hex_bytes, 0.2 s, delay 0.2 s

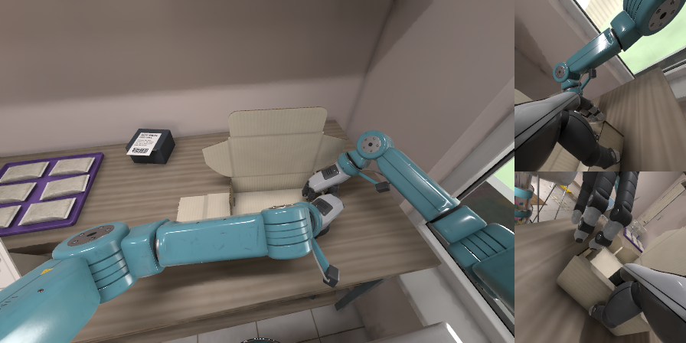R 176 530 361, 0 100 0, -100 0 -9, 3, tips 14 35 123, 20 52 124, 2 53 124. L 155 455 245, 17 97 17, -67 24 -70, 64, tips 15 -10 125, 21 -84 126, 3 -93 125. Base. Head -11 48. Camera 557, 0 74 67, 100 0 0

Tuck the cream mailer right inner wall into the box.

800800800800800800FFF8008008008008008008008008007C77C08647E78027E45C9800800800800800800800800800800800800800800
